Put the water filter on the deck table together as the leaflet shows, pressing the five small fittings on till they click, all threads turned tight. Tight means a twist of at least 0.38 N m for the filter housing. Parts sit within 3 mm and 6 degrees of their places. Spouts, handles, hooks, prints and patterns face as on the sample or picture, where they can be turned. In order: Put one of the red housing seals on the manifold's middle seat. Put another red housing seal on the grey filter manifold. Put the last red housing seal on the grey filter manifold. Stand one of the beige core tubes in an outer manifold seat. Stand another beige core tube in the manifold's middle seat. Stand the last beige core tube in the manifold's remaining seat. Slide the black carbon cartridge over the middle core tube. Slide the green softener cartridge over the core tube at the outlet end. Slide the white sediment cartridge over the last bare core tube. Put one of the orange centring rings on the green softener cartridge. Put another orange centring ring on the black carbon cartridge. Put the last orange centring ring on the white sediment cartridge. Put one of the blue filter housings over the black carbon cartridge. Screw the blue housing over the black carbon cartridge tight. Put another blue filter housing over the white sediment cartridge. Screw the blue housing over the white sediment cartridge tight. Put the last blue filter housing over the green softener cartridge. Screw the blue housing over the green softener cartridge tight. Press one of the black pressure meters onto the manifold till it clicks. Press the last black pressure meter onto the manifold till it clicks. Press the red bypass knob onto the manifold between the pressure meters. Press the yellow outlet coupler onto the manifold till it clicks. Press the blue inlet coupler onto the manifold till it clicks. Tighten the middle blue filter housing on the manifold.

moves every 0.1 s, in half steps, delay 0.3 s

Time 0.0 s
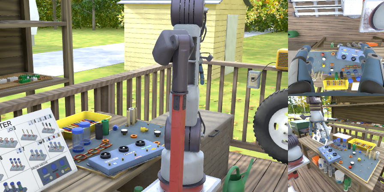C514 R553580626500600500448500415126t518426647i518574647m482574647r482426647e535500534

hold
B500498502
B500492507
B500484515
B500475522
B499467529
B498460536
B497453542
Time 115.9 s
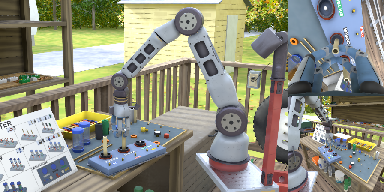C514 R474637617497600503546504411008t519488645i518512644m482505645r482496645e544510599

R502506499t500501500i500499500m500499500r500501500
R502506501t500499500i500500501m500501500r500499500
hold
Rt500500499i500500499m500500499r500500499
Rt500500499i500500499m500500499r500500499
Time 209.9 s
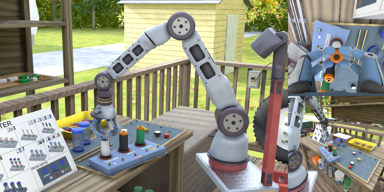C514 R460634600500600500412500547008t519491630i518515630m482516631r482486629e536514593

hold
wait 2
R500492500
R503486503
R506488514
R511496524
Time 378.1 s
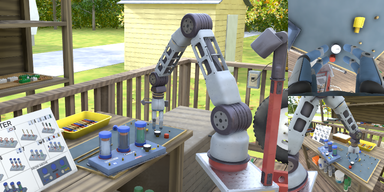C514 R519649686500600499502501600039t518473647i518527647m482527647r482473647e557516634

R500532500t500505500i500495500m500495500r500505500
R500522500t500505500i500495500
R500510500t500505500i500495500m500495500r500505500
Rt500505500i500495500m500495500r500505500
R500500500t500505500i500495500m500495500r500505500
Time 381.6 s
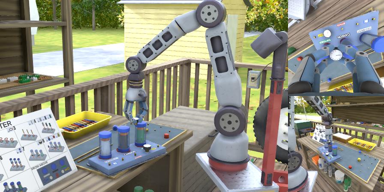C514 R492620622500600500413500450008t520489645i518513645m482512645r482488645e565503596

R472556435498432501500
R477552445499442502500
R486542464500460500500
R491530481500476500500
R496516493
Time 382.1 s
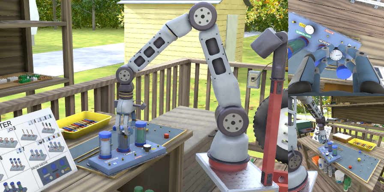C514 R481629598500600499470499405008t520489645i518513645m482512645r482488645e554506591

R499508498
R500502500
hold
hold
hold
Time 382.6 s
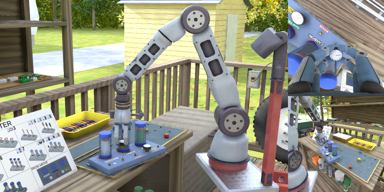C514 R479636593500600500491500400008t520489645i518513645m482512645r482488645e548508590

hold
R500516500500498500500
R500532500500496500500
R502542501
R502542501500498500500
R500536500
R500524500
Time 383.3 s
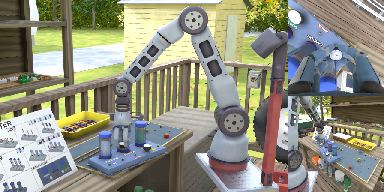C514 R479640593500600500492500400008t520489645i518513645m482512645r482488645e546509590

R500512500
hold
hold
hold
R500500500499500502500
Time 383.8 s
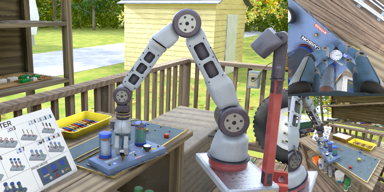C514 R479647593500600500493500400008t520489645i518513645m482512645r482488645e540512590

R500502500
R501504502499500504500
R501506502
R502506501
R501510498
R500510500
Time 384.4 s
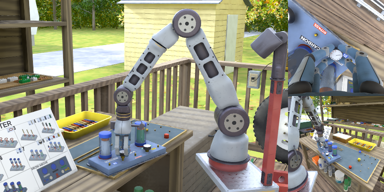C514 R479648593498600499493499400008t520489645i518513645m482512645r482488645e540512590

R500510500
R500506500
hold
hold
hold
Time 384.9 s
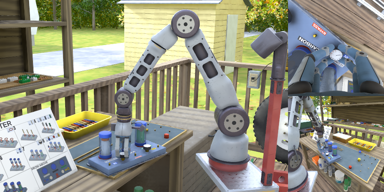C514 R480650593498600499493499400008t520489645i518513645m482512645r482488645e539512591

R500500500
R500504500
R500510500
R500512500
R500516500
R500520500
R500524500
R500528500
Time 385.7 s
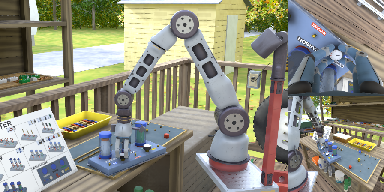C514 R479651593498600499493499400007t520490644i518512645m482512645r482488645e538513591

R500530500
hold
R500500500
hold
hold
hold
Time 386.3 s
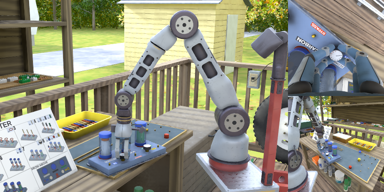C514 R479652593498600499493499400007t520490644i518512644m482512644r482488644e538513591

hold
hold
R501500502
R501498502
hold
R500498500
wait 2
R501496502t499525485i500462475m500462475r500538475
Rt499511494i500479489m500479489r500521489
Rt499493501i500502500m500502500r500497500
Rt499486503i500511502m500511502r500488502
R502496501t499486502i500512501m500512501r500487501
Rt499489502i500512501m500512501r500488501
Rt499497500i500507500r500495500
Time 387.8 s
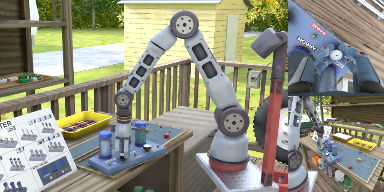C514 R479651593498600499493499400011t520488644i518514645m482514645r482487645e538513591

Rt499501500i500501500m500501500r500500501
Ri500498500r500502500
Rm500498500
R498496499m500498500
R500478500
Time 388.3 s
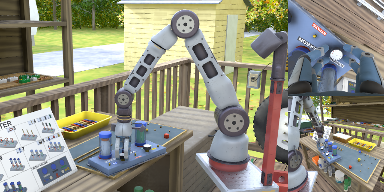C514 R480650593498600499493499400036t518475647i518527646m482527647r482474647e539513591

R500456500t500498500i500502500m500502500r500498500
R500428500500504500500t500496500i500504500m500504500r500496500
R499406502500506500500
R504392507500510500500
R511396518499512498500
R527424550499514498500
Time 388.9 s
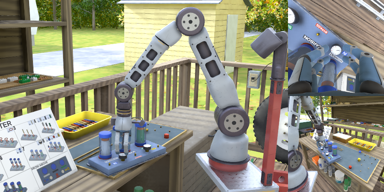C514 R480642593498600499492499400036t518474647i518526646m482526647r482474647e545509590

R542462582501514498500
R551488601500512500500
R554498604500512500500
R554500604501512498500
R554502604502512499500
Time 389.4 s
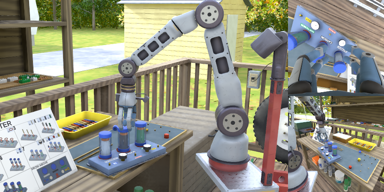C514 R485620603498600499481498402041t518472647i518528646m482528647r482472647e563503592

R554502604502510499500
R554500604502510499500
R554504604501512498500
R552508604501512498500
R549528601502512499500
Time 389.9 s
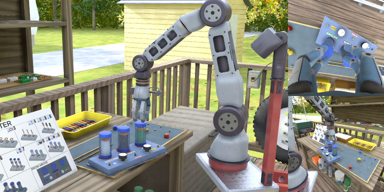C514 R499620631498600499471498404041t518472647i518528646m482528647r482472647e570502598

R547546594502512499500
R545564587502512499500
R541572584502512499500
R540578581501512498500
R539576579501512498500
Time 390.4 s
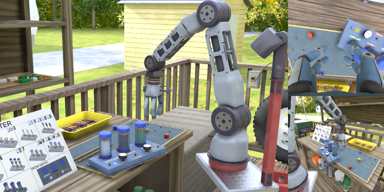C514 R513625657499600499460498408041t518472647i518528646m482528647r482472647e569503608

R535566569502510499500
R529554557502508499500
R519538539502506499500
R513524525
R507512512502502501500
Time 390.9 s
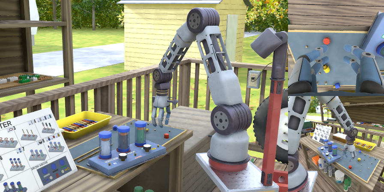C514 R524644678499600499451499413041t518472647i518528646m482528647r482472647e562511627

hold
hold
R500500500
hold
hold
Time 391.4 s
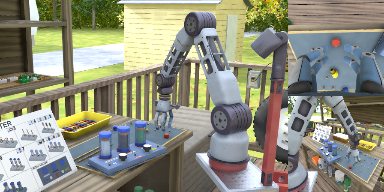C514 R527650684500600500448500415041t518472647i518528646m482528647r482472647e560514633

hold
R502522499
R502542499t500502500i500499500m500498500r500502500
R502548499t500505500i500495500m500495500r500505500
R500536500501500498500t500508500i500492500m500491500r500509500
R500522500t500510500i500489500m500489500r500511500
Rt500511500i500488500m500488500r500512500
Rt500502499i500497499m500497499r500503499
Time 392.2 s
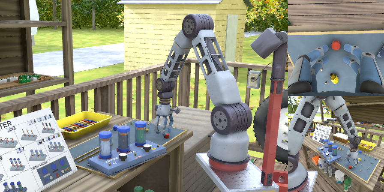C514 R527657684500600500448500415038t518474647i518527646m482527647r482473647e558517637

Rt500506498i500491497m500492497r500508497
Rt500511494i500483492m500486493r500514493
Rt500515494i500479491m500482492r500518492
Rm500487494r500513494
Rt500515494i500479492m500491496r500509496
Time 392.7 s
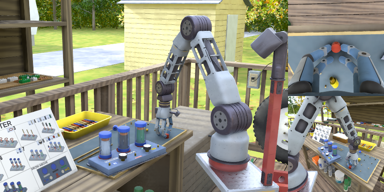C514 R527659684501600500448500415021t518482647i518519647m482515646r482485646e557519639

Rm500491496
hold
hold
R499480496
R495458490500502500500
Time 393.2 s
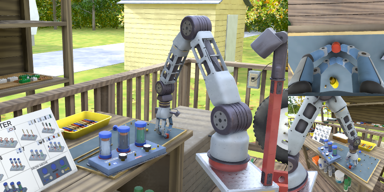C514 R527659684500600500448500415019t518484646i518518646m482506642r482494642e557519639

R487440473
R479432454500502500500
R471420439500502500500
R468416432498504499500
R467412429
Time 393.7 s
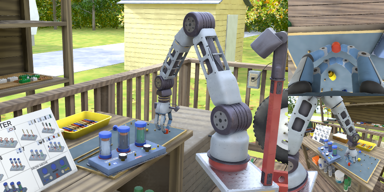C514 R526650680500600500447500415019t518484646i518518646m482506642r482494642e559515633

R465414429498504501500
R463422424
R460436417500504500500
R456462405
R452486398498504499500
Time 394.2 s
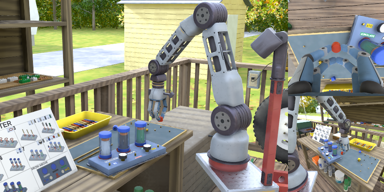C514 R518630664500600500445500417019t518484646i518518646m482506642r482494642e567505612

R450500395
R450502395498504501500
R448502394
R448506394498504501500
R452524398
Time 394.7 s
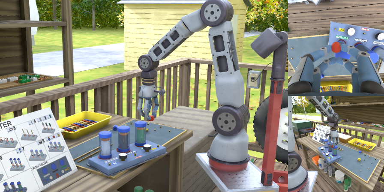C514 R506621639501600501442501418019t518484646i518518646m482506642r482494642e571502599

R455544409498504501500
R462560438
R472564468
R484552491
R493534502500500500500
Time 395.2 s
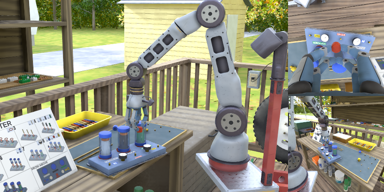C514 R492627610500600500439500420019t518484646i518518646m482506642r482494642e564503594

R499518504
R499508502
hold
hold
hold
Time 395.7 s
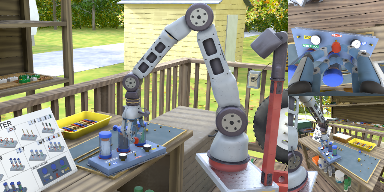C514 R489637608501600500439500421019t518484646i518518646m482506642r482494642e554506595

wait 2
R500516500
R500532500
R500542500
R498540499
R500536500
R500524500
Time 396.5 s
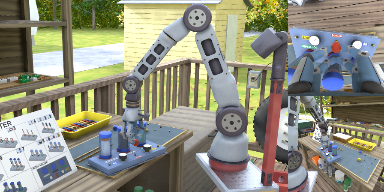C514 R489640608501600500439500421019t518484646i518518646m482506642r482494642e551507596

R500512500
hold
hold
hold
R500502500
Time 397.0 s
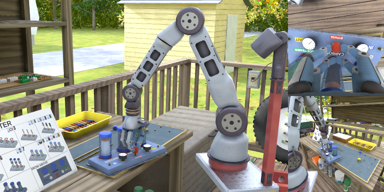C514 R489648608500600500439500421019t518484646i518518646m482506642r482494642e545510597

R500506500498500501500
R502510501
R501510502
R500510500
R500512500
R500510500
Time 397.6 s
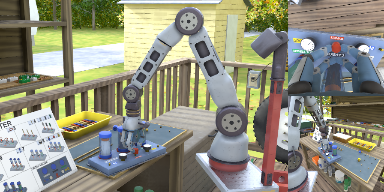C514 R489649608500600499439499421019t518484646i518518646m482506642r482494642e545510597

hold
hold
hold
Rt500517493i500474488m500487494r500513494
Rt500527486i500461477m500475484r500525484
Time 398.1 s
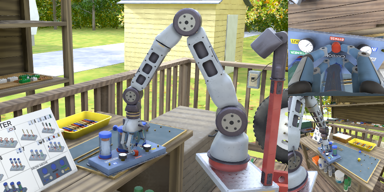C514 R489651608500600499439499421019t518484646i518518646m482506642r482494642e543511598

Rt500533481i500454469m500468476r500532476
R500504500m500468476r500532476
R500508500i500454468m500467476r500533476
R500512500
R500514500
R500516500
R500520500
R500522500t500533480i500454469
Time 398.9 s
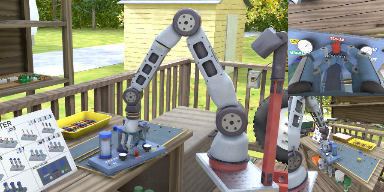C514 R489652608500600499439499421017t518485646i518518646m482505642r482495641e542511598

R500526500
hold
hold
hold
R500512500
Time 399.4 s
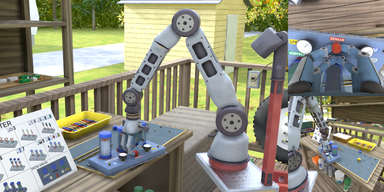C514 R489653608500600498439499421017t518485645i518518645m482505642r482495641e541512598

R500502500
R500502500
hold
hold
R500502500t500518492i500473488m500482490r500518490
